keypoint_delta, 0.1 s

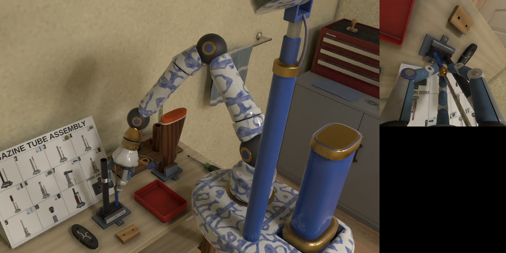R -185 971 1098, -26 93 -27, -65 -38 -66, 21, tips 0 -18 145, 17 10 147, -15 9 147. Base. Camera 1095, 4 54 84, 100 -7 0

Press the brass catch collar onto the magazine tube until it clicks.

R500500500503501503497498497t500498501i500500500m498501500 B500500500
